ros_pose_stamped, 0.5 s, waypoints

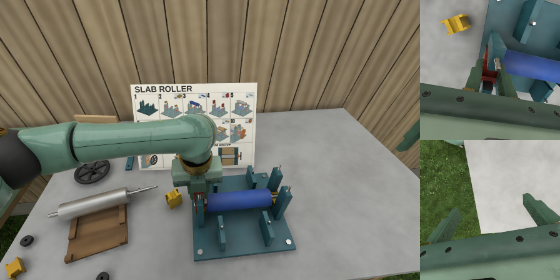R 320 -417 304, 1 0 -100, 99 15 1, 110. L 431 -6 116, 0 0 -100, 1 -100 0, 25. Base. Head -6 43. Camera 153 -9 567, 73 -7 -68, -10 -100 0
right_pose: {position: {x: 0.3204, y: -0.4175, z: 0.3042}, orientation: {x: 0.652, y: 0.758, z: 0.003, w: 0.002}}
right_gripper: {position: 0.1100}
left_pose: {position: {x: 0.4307, y: -0.0065, z: 0.1155}, orientation: {x: 1.000, y: 0.004, z: 0.002, w: 0.002}}
left_gripper: {position: 0.0247}
base: {forward: 0.0000, left: 0.0000, turn_left: 0.000}
head: {pan: -0.097, tilt: 0.752}

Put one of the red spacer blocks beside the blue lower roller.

right_pose: {position: {x: 0.3323, y: -0.4218, z: 0.3027}, orientation: {x: 0.649, y: 0.761, z: 0.003, w: 0.001}}
right_gripper: {position: 0.0700}
left_pose: {position: {x: 0.4311, y: -0.0057, z: 0.1146}, orientation: {x: 1.000, y: 0.004, z: 0.003, w: 0.002}}
left_gripper: {position: 0.0496}
